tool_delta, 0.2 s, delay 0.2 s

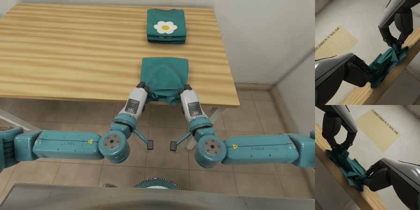R 91 433 292, -4 70 72, -16 -71 68, 0, tips 16 47 121, 22 60 126, 4 52 123. L -48 432 298, 11 69 71, -22 72 -66, 0, tips 17 -45 121, 21 -61 126, 5 -59 125. Base. Camera 1266, 0 86 51, 100 0 0

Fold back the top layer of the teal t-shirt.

R503489490498499500500t505529482i497472486m501492496 L502511489502499500500t503471483i498528487m500513493 B500500500
